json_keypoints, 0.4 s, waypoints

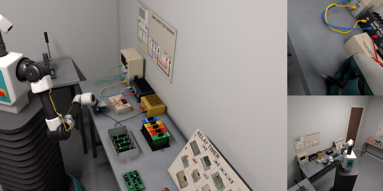R 345 -334 -5, 0 0 -100, 96 -26 0, 0, tips 18 35 105, 19 57 107, 6 43 69, -10 40 61, -21 40 55. Base. Camera -991 -1008 1207, 79 21 -58, 28 -96 3
{"arm": {"points": [345.3, -333.9, 115.0, 335.5, -331.3, -5.1, 355.2, -336.7, -5.0], "thumb": [17.9, 35.0, 105.0], "index": [18.6, 57.5, 106.5], "middle": [6.5, 43.2, 68.7], "ring": [-9.7, 40.1, 61.2], "little": [-20.8, 40.1, 55.0]}, "base": [0.0, 0.0, 0.000]}

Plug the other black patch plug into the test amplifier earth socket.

{"arm": {"points": [337.6, -348.6, 158.1, 327.5, -346.1, 38.1, 346.8, -351.3, 38.1], "thumb": [17.9, 41.0, 103.0], "index": [19.6, 51.5, 104.5], "middle": [6.5, 43.3, 63.9], "ring": [-9.6, 41.0, 56.6], "little": [-21.1, 40.8, 52.0]}, "base": [0.1, 0.1, 0.000]}
